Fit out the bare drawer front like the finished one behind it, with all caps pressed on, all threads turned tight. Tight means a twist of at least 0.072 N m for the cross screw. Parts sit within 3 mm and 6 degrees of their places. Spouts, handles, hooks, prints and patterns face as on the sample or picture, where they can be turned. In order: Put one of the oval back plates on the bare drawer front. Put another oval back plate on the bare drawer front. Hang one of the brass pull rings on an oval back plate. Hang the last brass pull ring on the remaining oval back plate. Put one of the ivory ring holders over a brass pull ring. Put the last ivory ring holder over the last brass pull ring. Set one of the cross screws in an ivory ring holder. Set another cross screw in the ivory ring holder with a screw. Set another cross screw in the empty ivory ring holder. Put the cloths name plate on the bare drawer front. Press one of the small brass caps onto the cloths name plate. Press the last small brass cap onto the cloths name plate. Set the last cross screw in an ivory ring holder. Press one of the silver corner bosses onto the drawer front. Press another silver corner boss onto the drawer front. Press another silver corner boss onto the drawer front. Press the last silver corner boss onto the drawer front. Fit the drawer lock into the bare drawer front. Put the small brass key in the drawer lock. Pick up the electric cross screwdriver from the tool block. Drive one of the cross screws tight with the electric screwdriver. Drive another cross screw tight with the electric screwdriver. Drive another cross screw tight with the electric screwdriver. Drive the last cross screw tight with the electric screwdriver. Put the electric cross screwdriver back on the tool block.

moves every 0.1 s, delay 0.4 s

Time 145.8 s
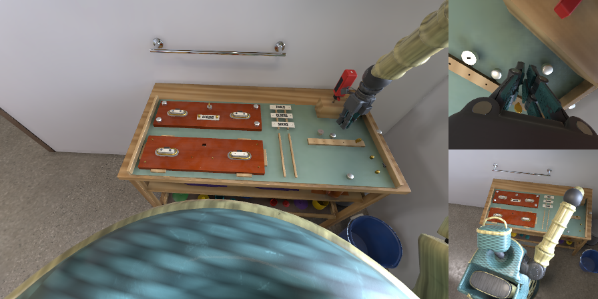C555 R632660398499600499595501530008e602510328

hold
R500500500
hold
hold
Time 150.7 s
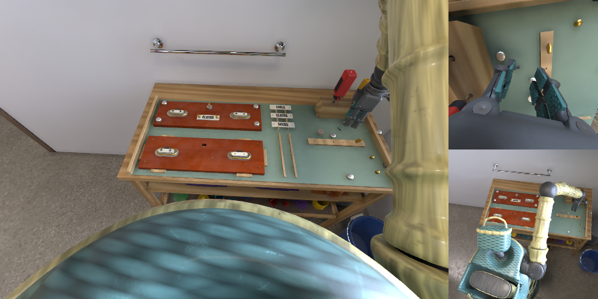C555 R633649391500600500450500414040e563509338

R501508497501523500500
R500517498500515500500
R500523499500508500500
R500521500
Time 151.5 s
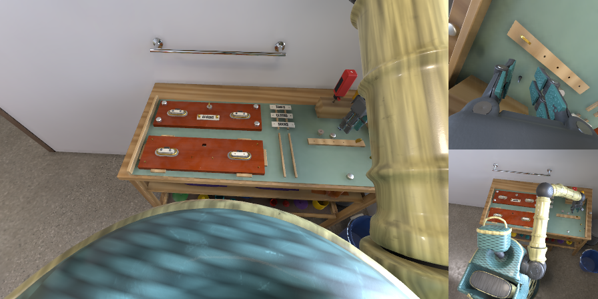C555 R634657389500600501405500470040e558517342

hold
hold
hold
hold
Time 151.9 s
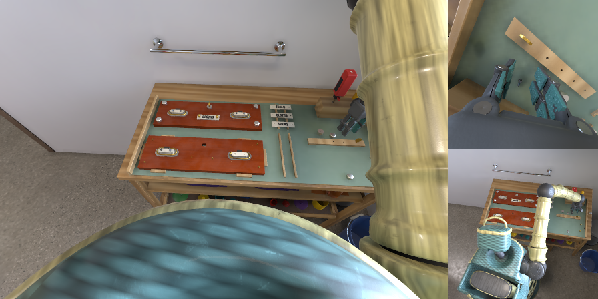C555 R634660389500600501405501470040e560520343

hold
R499500500500501500478
R498501502
R496502503500502500500
R496503504
R498503502500501499500
R499504500
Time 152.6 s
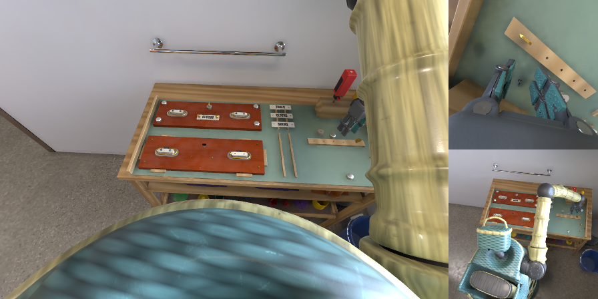C555 R634660389500600501404500471034e559520344

R500505499
R501506499
R501506499
R500505499
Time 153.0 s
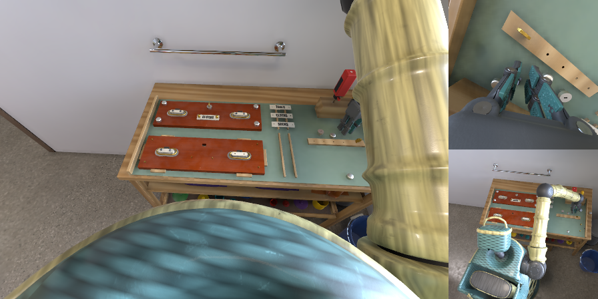C555 R633662390501600501404501473018e558522344

R500505499
R501504499
R501504499
R500503500
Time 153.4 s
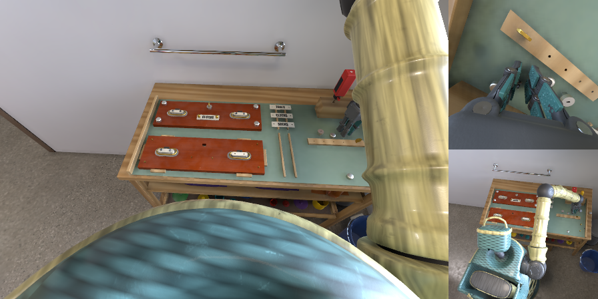C555 R633665390501600501404501473018e559523345

R500503500
R500503500
R500500500
hold
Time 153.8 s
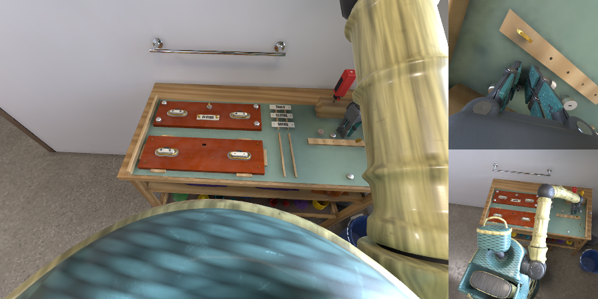C555 R633666390501600501404501473018e560524345

hold
hold
hold
hold
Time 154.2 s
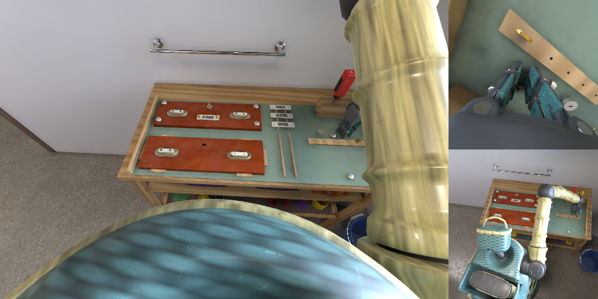C555 R634666390501600501404501472018e560525345

hold
hold
hold
R500500500500500500482
hold
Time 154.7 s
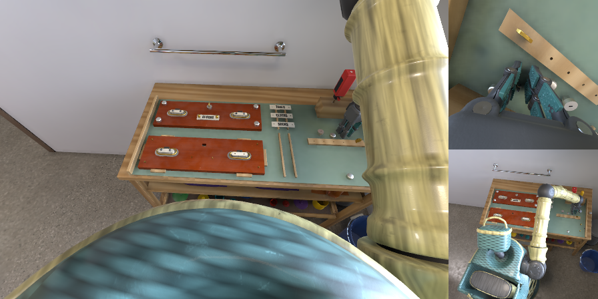C555 R634666390501600501404501473018e560524345

hold
hold
R499499500
hold
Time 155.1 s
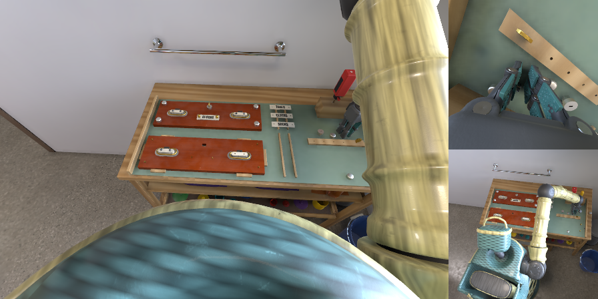C555 R634667390501600501404501473009e560525345

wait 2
R500492500
R500482500
R499467499500499500500
R497456499500498501500
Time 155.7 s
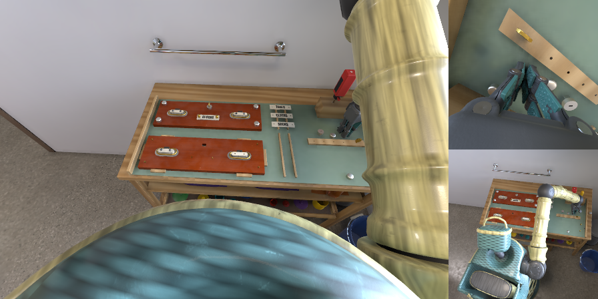C555 R633666390501600501404501473008e560524345

R494453499499493502500e498465483
R489460497497487502500e502466482
R484472496496480503500
R479484495495474505500
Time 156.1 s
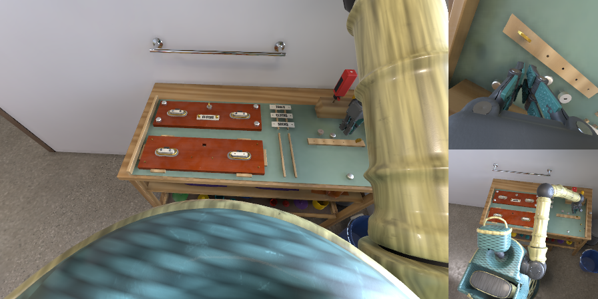C555 R633659390501600501404501472008e558519343

R475494495495471507500
R475498494495469508500
R474500493496468508500
R473500493497468509500
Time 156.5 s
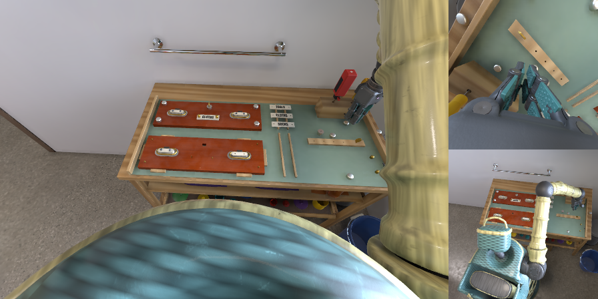C555 R629642389498600498411498454008e557505336

R473500494498468510500
R474500494498468511500
R474500493498469511500
R474500493499469512500
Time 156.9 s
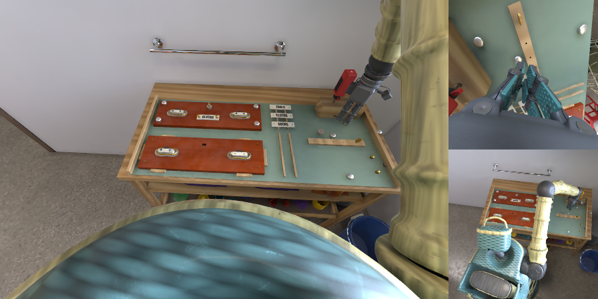C555 R618640386491599489442486420008e560500333

R473499493500469513500e516496496
R473500494500470514500
R473500494501470514500
R474500493502470515500
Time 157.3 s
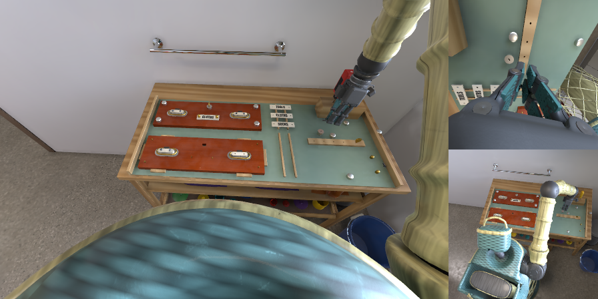C555 R606640383484597480489478403008e566497330

R474499493502471515500
R473500493502472516500
R473500494503472517500
R474500494504472518500
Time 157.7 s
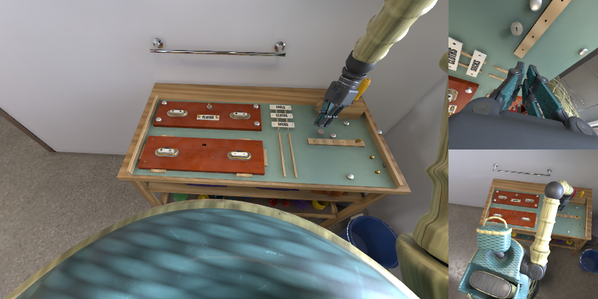C555 R595640380476593471538481409008e573495328

R474500493504473518500
R474499493505473519500
R473499494506473519500
R473500494506474520500
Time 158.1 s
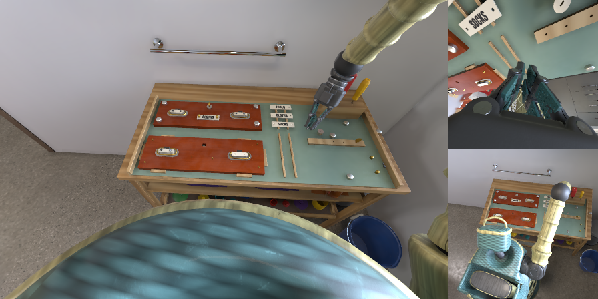C555 R583640377470588463576498435008e583496326

R473500493506475521500e518514502
R474500493506476521500e516514502
R473500493507476521500e520517502
R474499494508477522500e524520501
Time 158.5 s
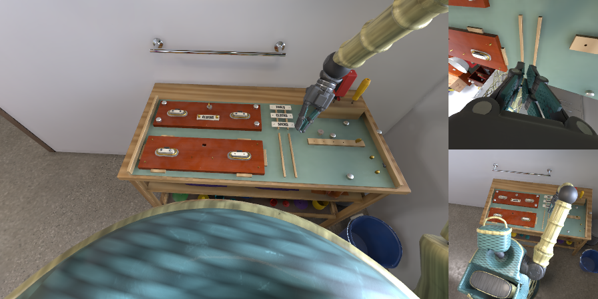C555 R570640374463581454593530477008e597501325

R475499494508478523500
R474500493508478524500
R473500493509478524500
R473499494510479524500
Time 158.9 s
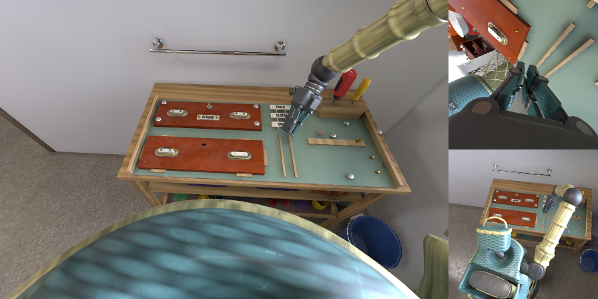C555 R560640372458574448583555510008e602506326

R474499494510481525500
R474500493510482525500
R474500493510482526500
R473499493511482526500
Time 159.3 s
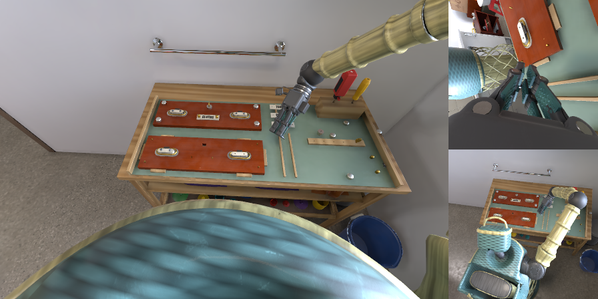C555 R549640369452565441550575543008e612516327

R473500493511483526500
R473499493511484527500
R474500494512485527500
R474500494512486528500
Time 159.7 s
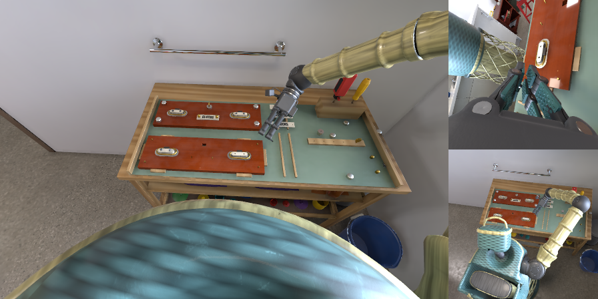C555 R537639366447556436505577563008e620529328

R474499493512487528500
R474499493512488528500
R476500494512490526500
R479502495510492522500
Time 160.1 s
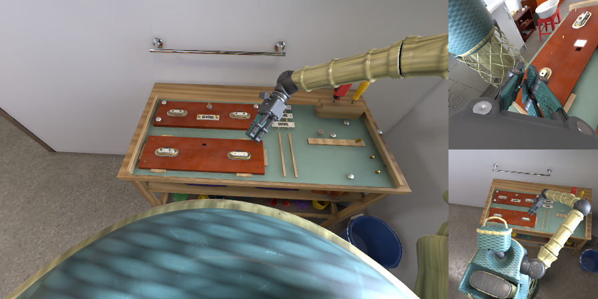C555 R526639363444546431460558571008e624544330

R485509496507494517500
R490516497504497511500
R495517498502499505500
R498513499
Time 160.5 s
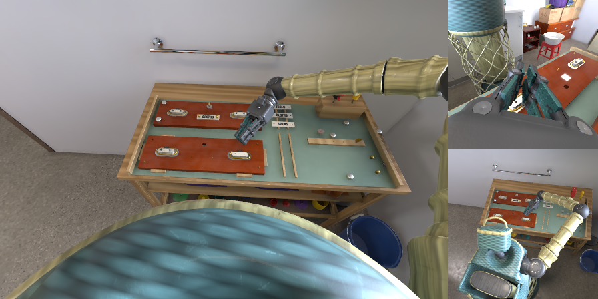C555 R515639361441535427430521568008e626559332

R499509500
R500505500
R500502500
hold
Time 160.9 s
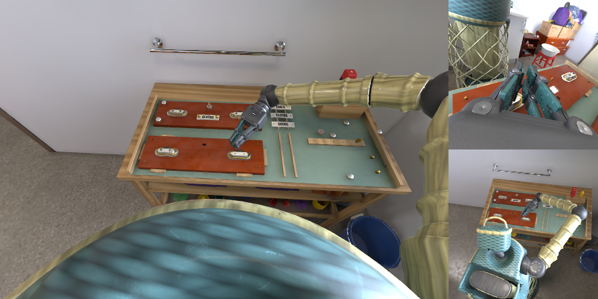C555 R510644359439530426423503564008e625570333

hold
hold
hold
hold
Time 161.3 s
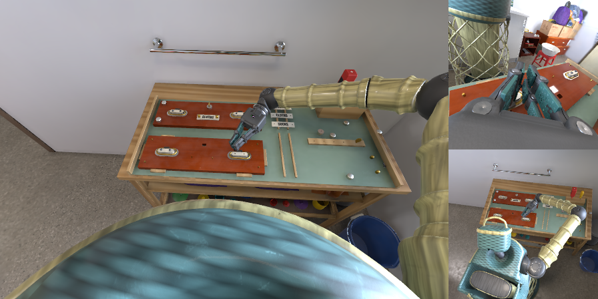C555 R510647360439530426423503564008e625571333

R501501499501499501500
R502503499502499503500
R502504499502499503500
R502504499
R500504499
R499505500
R500506500
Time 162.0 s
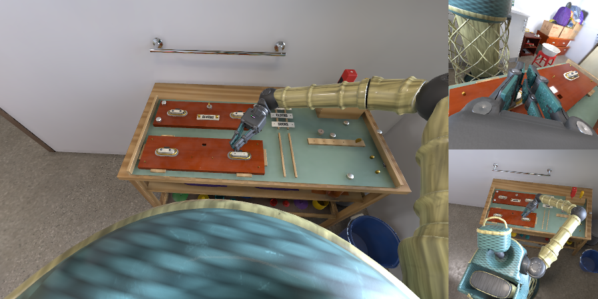C555 R511648359440530426423500563008e625572333

R500506500
R500505500
R500505500
R500505500
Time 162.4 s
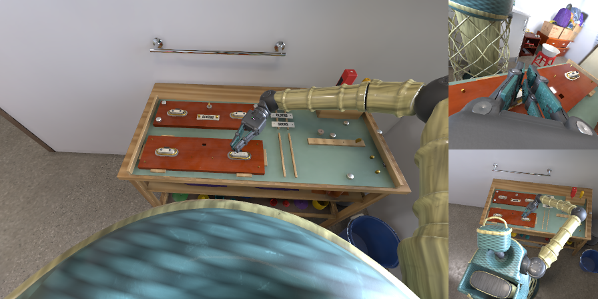C555 R511650359440530426422499563008e625574333

R500505500
R500505500
R499504499
R500503500
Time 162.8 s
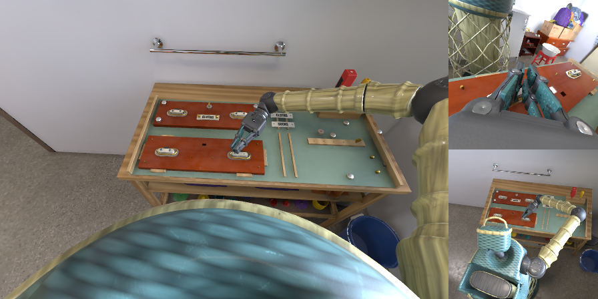C555 R511652359440530426422499563008e625575333

R500501500
hold
hold
hold
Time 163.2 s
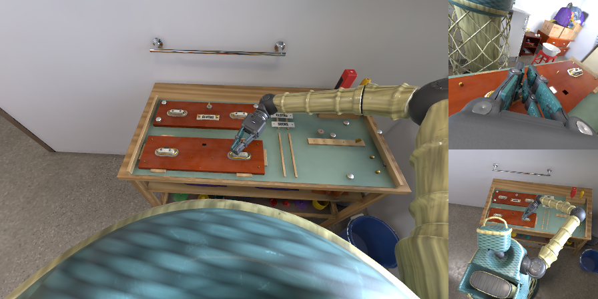C555 R511654359440530426422499563008e624576333

hold
R500500500
hold
R500500501
R500499501
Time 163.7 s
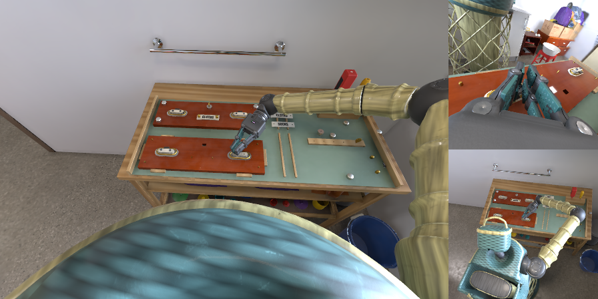C555 R511654359440530426422499563008e624577333

hold
hold
hold
hold
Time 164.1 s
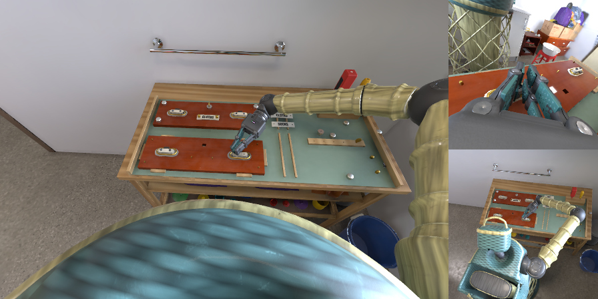C555 R512655360440530426422499563008e624577333

R500500500500500500512
hold
hold
hold
hold
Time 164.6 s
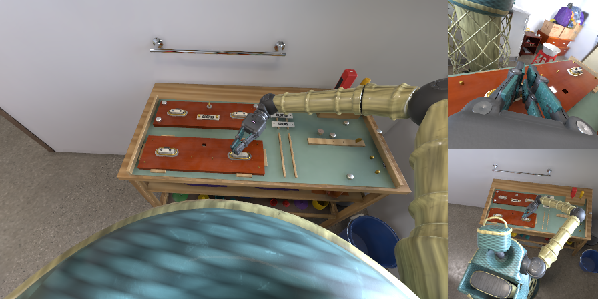C555 R512654360440530426422499563008e624577333

hold
R500492500
R501484501501500499526
R507483507502501494500
R514488515503502488500
R525494527506505480500
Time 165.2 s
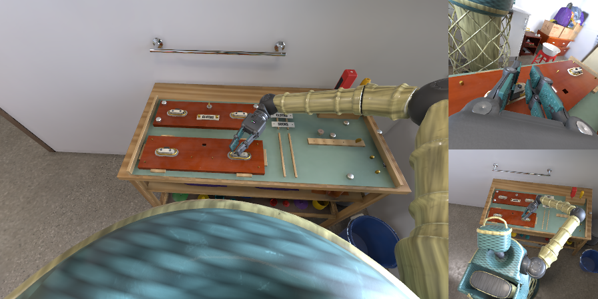C555 R512654360440530426422499563020e624577333

R535499536508508474500
R542500542510511469500
R544501545512513468500
R545501547514516468500
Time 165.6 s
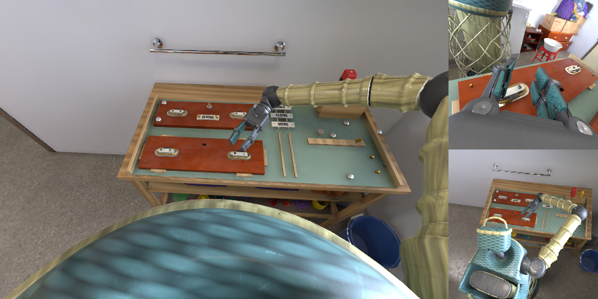C555 R515648363441537428424504564046e625568333

R546502547515518469500
R547501547516519471500
R546500547518520472500e471455498
R544500546519520475500
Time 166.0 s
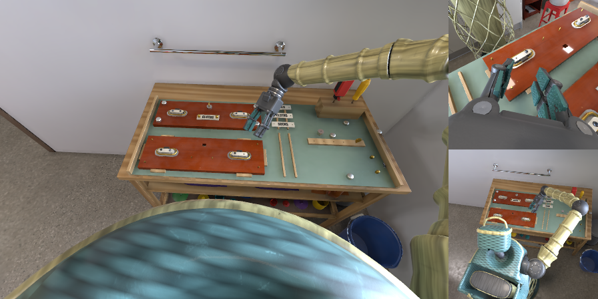C555 R532648380454569444441524577046e621545332

R540501542518519478500
R532503533515515483500
R521507523512510489500
R511512511507505494500
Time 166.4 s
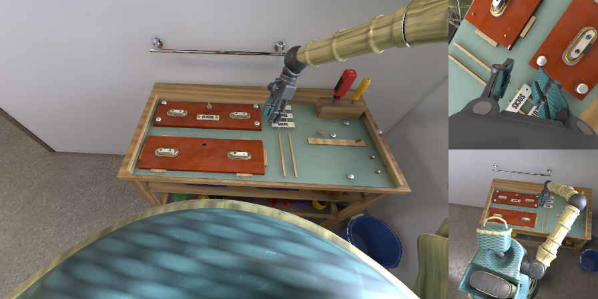C555 R552649400478594473478522595046e611524331

R504513504503502497500
R501510501
R499506499
R499503499
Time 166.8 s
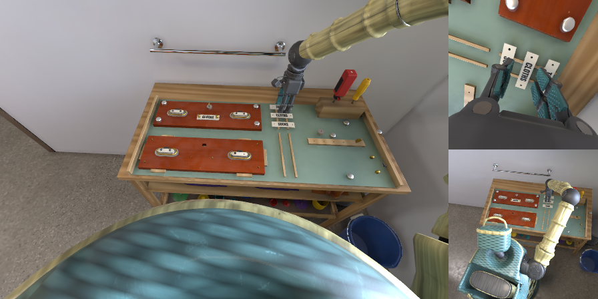C555 R567650415498600497503503600046e599514332

hold
hold
R500500500500500500494
hold
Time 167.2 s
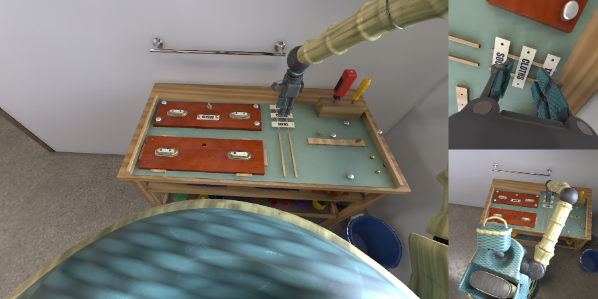C555 R568655416501600499505501600046e597515333

hold
hold
R500504499
R500511499
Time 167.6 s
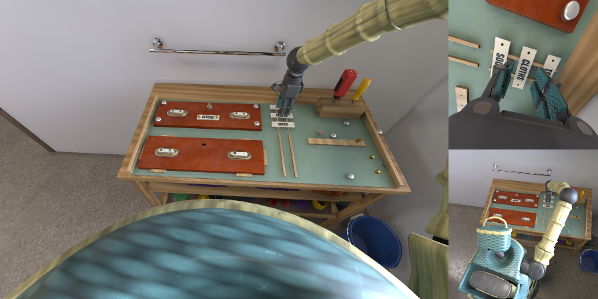C555 R568655416501600499505500600040e597516334

R501517500
R501521501
R501518501
R500512500
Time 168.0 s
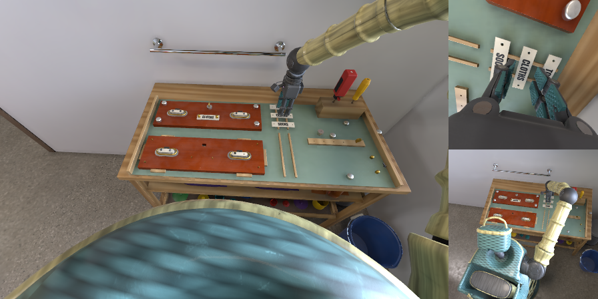C555 R568656416501600499505501600040e597516334

R500505500
R500504499
R500504499499500500490
R500504499499500500490
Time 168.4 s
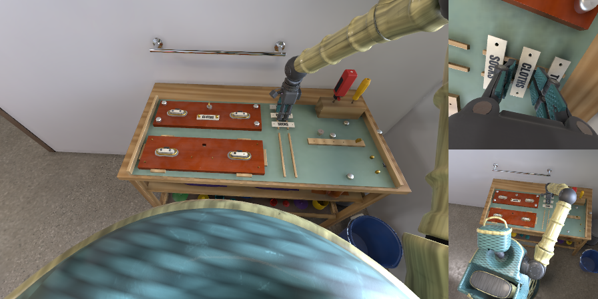C555 R568664416501600499505501600040e596521336

R500504498499500499463
hold
hold
hold
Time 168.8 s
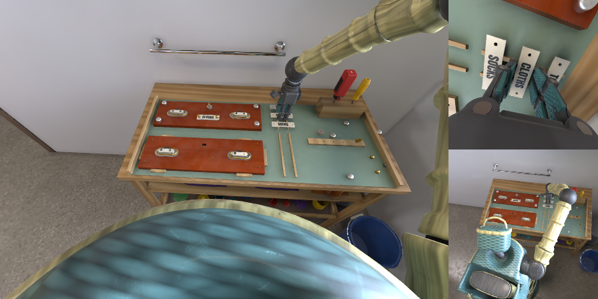C555 R568664417500600500505500600031e597522337

hold
hold
Re507506500
Re519513498
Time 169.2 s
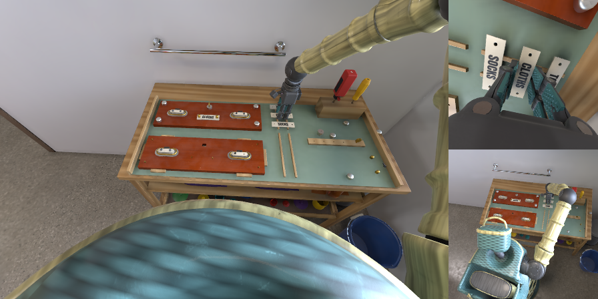C555 R568664417500600500506500600029e596522337

R499505498499500500500e526518497
Re528521496
Re528523496
Re528525495
